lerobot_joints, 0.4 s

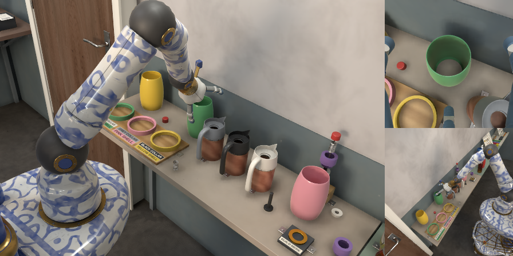R joints 31 35 37 116 10 -10 85, 643 51 177, 69 23 -68, -7 -92 -38, 142, tips 0 -82 147, 71 41 147, -71 41 147. Torso joints 497. Base. Camera -305 -615 853, 67 48 -57, 61 -79 5
{"j1.pos": 31.1, "j2.pos": 35.0, "j3.pos": 37.1, "j4.pos": 116.4, "j5.pos": 10.2, "j6.pos": -9.8, "j7.pos": 84.6, "grip.pos": 100, "thumb_x.pos": 0.0, "thumb_y.pos": -81.9, "thumb_z.pos": 146.6, "index_x.pos": 70.8, "index_y.pos": 40.9, "index_z.pos": 146.7, "middle_x.pos": -70.8, "middle_y.pos": 40.9, "middle_z.pos": 146.7, "t1.pos": 497.4, "forward.pos": 0.0, "left.pos": 0.0, "turn_left.pos": 0.0}

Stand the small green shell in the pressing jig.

{"j1.pos": 29.1, "j2.pos": 41.1, "j3.pos": 35.4, "j4.pos": 115.0, "j5.pos": 9.2, "j6.pos": -14.1, "j7.pos": 83.0, "grip.pos": 93, "thumb_x.pos": 0.0, "thumb_y.pos": -75.1, "thumb_z.pos": 147.9, "index_x.pos": 63.1, "index_y.pos": 36.4, "index_z.pos": 149.0, "middle_x.pos": -62.2, "middle_y.pos": 36.3, "middle_z.pos": 149.0, "t1.pos": 497.4, "forward.pos": 0.0, "left.pos": 0.0, "turn_left.pos": 0.0}
